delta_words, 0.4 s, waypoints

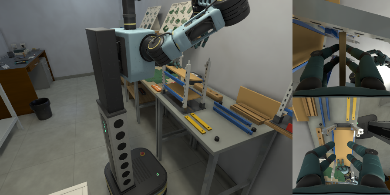R 281 154 895, 6 100 2, -93 6 -35, 28, tips 19 -22 131, 19 22 131, -19 22 131, -19 -22 131. L 223 354 1097, 64 7 -76, 21 -98 8, 3, tips 18 9 130, 19 -9 130, -19 -9 130, -19 9 130. Base. Camera 1350, -2 47 88, 100 3 0

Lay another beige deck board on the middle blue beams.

R right 0 close 1t500499500i500501500m500500500r500500500 L right 3 down 12 away 1 tipaway 1 tipright 2 close 3t500469478i500543460m500543461r500457461 B500500500
